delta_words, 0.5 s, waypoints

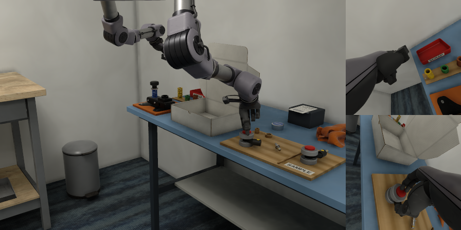R 277 458 1272, 14 99 -2, 13 0 99, 38, tips 14 19 124, 23 71 124, 5 74 125, -11 40 66, -27 38 59. L -47 336 2035, 0 100 0, -69 0 -73, 0, tips 55 -91 68, 30 -143 97, 5 -40 64, -20 -145 97, -44 -122 85. Base. Camera 1342, 0 30 95, 100 1 0

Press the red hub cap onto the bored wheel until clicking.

R left 1 down 8 near 6 tipnear 2 open 5t500500500i501509503m500500500r500500500l500500500 L right 0t500500500i500500498m500500500r500500500l500500500 B500500500
